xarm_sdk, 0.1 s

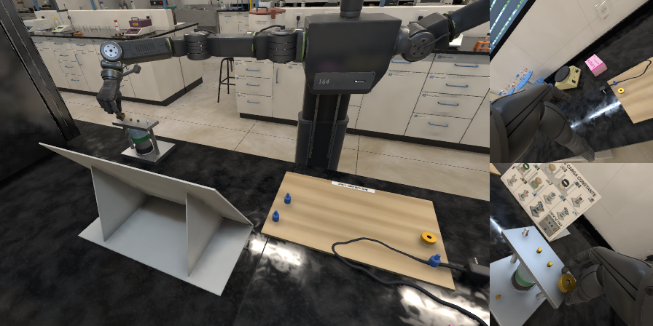R 256 -767 1060, 1 1 -100, 100 -2 1, 15, tips -2 18 105, 27 54 106, 5 38 58, -9 34 52, -18 34 47. L 443 290 1239, 0 0 -100, -100 0 0, 81, tips 13 10 103, 18 -89 104, 3 -90 105, -11 -90 102, -24 -88 86. Base. Camera 993 -233 1424, -79 -11 -60, -11 99 -5
right.set_servo_cartesian([256.1, -767.3, 1060.0, 179.5, -0.7, 88.8])
right.set_gripper_position(161)
right.move_thumb(-1.7, 18.2, 105.3)
right.move_index(26.5, 54.4, 106.0)
right.move_middle(5.5, 37.7, 58.3)
right.move_ring(-8.5, 34.4, 51.6)
right.move_little(-17.8, 33.8, 47.1)
left.set_servo_cartesian([443.3, 289.8, 1238.8, 179.9, 0.0, -89.9])
left.set_gripper_position(850)
left.move_thumb(12.6, 10.3, 103.3)
left.move_index(17.7, -89.0, 104.3)
left.move_middle(3.4, -89.5, 105.3)
left.move_ring(-10.6, -90.1, 102.1)
left.move_little(-23.7, -87.9, 85.7)
base.move(0.0, 0.0, 0.0)

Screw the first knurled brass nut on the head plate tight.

right.set_servo_cartesian([256.1, -767.2, 1060.0, 179.5, -0.7, 88.8])
right.set_gripper_position(0)
right.move_thumb(2.7, 28.3, 104.2)
right.move_index(22.6, 44.4, 103.4)
right.move_middle(5.5, 37.6, 57.5)
right.move_ring(-8.6, 34.4, 50.9)
right.move_little(-18.1, 33.8, 46.4)
left.set_servo_cartesian([443.4, 289.8, 1238.7, 179.9, 0.0, -89.9])
base.move(0.0, 0.1, 0.0)
